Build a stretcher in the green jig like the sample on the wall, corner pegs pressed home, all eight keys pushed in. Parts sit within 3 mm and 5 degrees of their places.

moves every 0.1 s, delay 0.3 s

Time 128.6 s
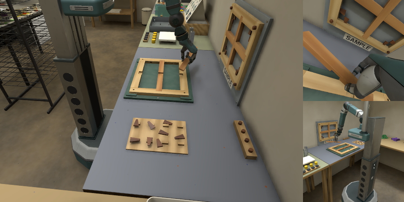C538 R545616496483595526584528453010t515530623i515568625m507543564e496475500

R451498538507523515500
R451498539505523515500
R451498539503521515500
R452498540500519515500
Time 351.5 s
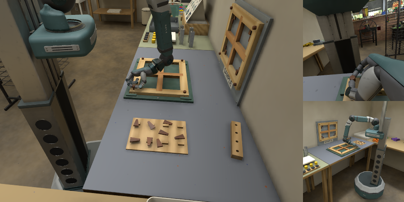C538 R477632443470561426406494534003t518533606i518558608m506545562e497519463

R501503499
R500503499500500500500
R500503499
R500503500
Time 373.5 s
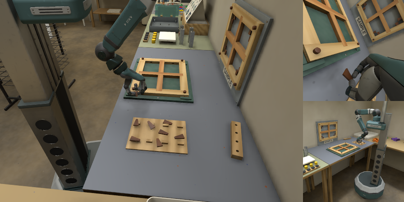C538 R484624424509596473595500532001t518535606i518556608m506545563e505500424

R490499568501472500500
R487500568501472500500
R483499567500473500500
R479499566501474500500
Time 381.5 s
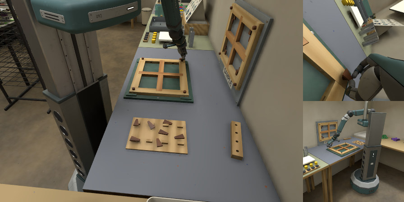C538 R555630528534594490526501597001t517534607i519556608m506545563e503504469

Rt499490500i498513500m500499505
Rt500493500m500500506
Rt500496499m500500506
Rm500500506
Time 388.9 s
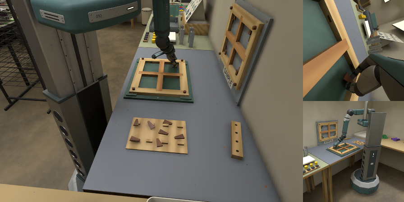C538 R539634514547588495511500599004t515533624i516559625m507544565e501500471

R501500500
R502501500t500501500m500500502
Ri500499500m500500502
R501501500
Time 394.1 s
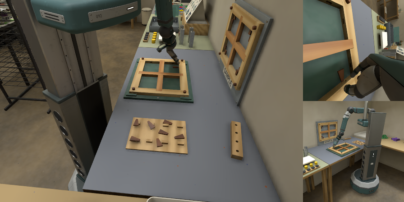C538 R540628515557580483476536590013t515527624i516567625m506544574e500491472

R497498499482474502500
R498498499483473503500
R498497499484473504500
R498496499485473505500
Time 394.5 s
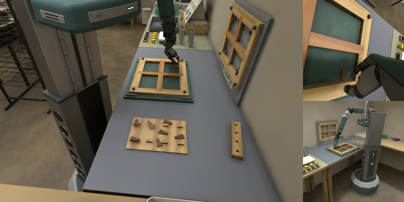C538 R539626515563576484446557562013t515527624i516567625m506544574e498492474

R498497499487477506500
R499498499490482505500
R499498499494489503500
hold
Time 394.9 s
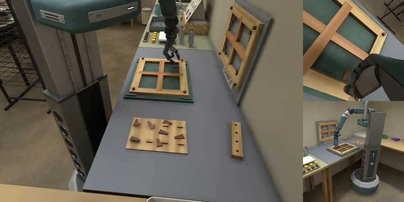C538 R538625515562578492425563522013t515527624i516567625m506544574e498495474

hold
R500500500500500500500
hold
hold
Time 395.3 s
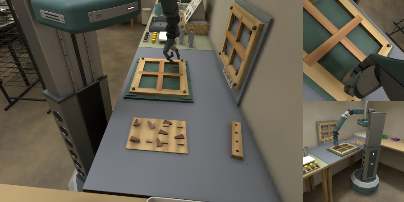C538 R538625515560580494420560507013t515527624i516567625m506544574e498496474

R512500499500503500500t500490500i500510500
R522500498500504500500
R518501498500503500500
R507500499
hold
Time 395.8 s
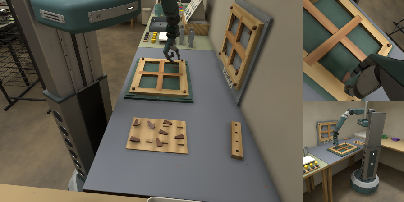C538 R541625514560580493421560509020t515523625i516571625m506544574e500498473

hold
R500507500
R500514500
R499514499
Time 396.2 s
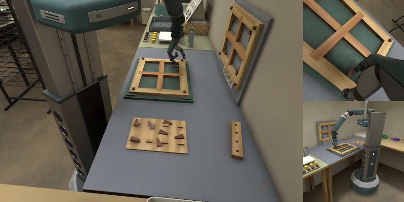C538 R544625514560580492421560510028t515517624i516577625m506544574e500499472

R499509499
R498504496
R496501493i499501500
R495501491
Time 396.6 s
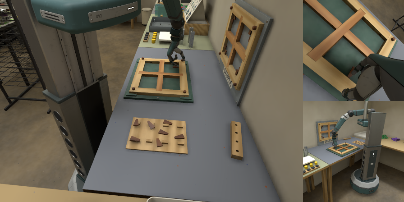C538 R544629514560580492421560510028t515517624i516577625m506544574e500504472

R495499492i499503500
R497491495
R499483498
R500478499
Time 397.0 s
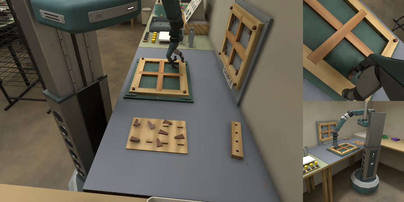C538 R542630511560580492421560510027t515517624i515574625m506544574e500501472

R500480499i500499500
R500488500
hold
hold
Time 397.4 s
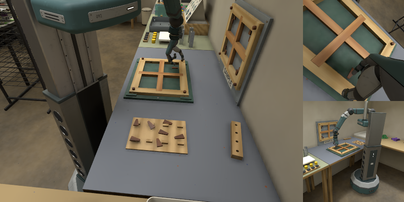C538 R542623510560580492421560510029t515517624i515578625m506544574e501493472

hold
Rt500497501i500504501
Rt500488501i500514501
Rt500478500i500523500
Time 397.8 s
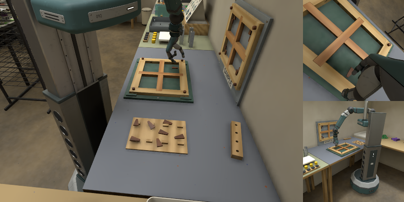C538 R542621510560580492421560510029t515517624i515577625m506544574e500492472

Rt500475498i500523498
Ri501515497
hold
Rt500497499
hold
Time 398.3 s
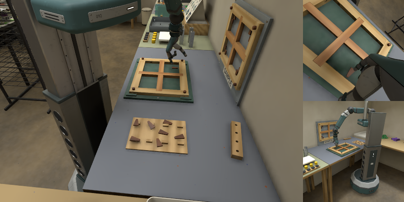C538 R542621510560580492421560510064t515493624i515602625m506544574e500492472

hold
hold
R499501500503508498500t500515501i499489500
R499504500506516496500t500517500
R499506501508523496500t500515497i500489499
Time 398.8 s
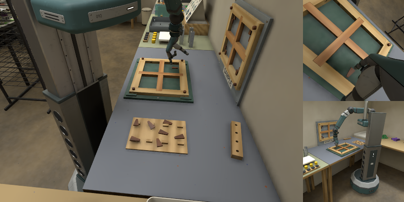C538 R542621510560580492421560510070t515488623i516602625m506544574e500492472

R499507501510528496500t500510492i500490489
R499507501512530497500t501512484i501488482
R499507501512529497500i501490484
R499507501513529498500t501511490i502491492
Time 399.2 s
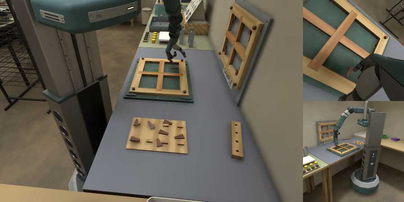C538 R541623510560578483430562535046t515505622i515589625m506544574e500491472

R499507501514529499500t501511496i502490498
R499507501514529501500i501495500
R498507500514528502500t500503500i500495500
R498507501515528502500t500499500i500497500
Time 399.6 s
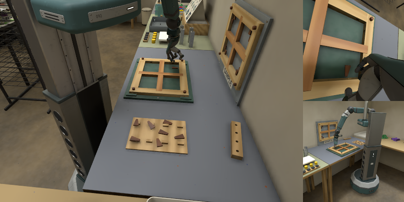C538 R541626510554580472456554572026t516518607i517575608m506544574e501491472

R498507501516528503500t500499500
R499507501517527503500t500502500
R499507500518526504500t500500499
R498508499518526505500t500505498i501494498m500500499
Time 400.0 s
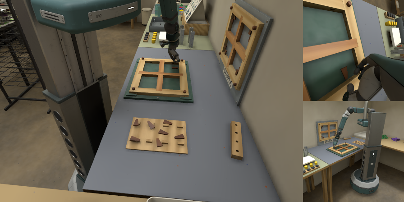C538 R540629511539587470491536593018t517523607i517568608m506544574e502492471

R498507499517524506500t500502500i500499500m500499500
R499506500515519505500t501505499i501495498m500500499
R500504500511513503500t500500501i499503501m500500501
R500502500506507502500
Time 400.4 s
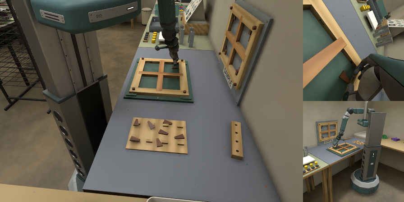C538 R539633511524595482527511596014t517526606i518565607m506544573e503496470

Ri499503501
hold
hold
R499505500
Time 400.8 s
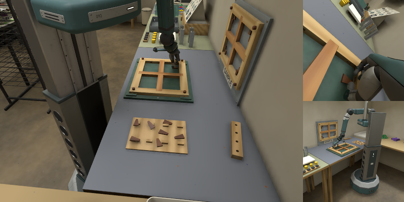C538 R539634511518598491543500590013t517527606i517567608m506544574e504498469

R499509500
R500511499
R500509499
R500506500
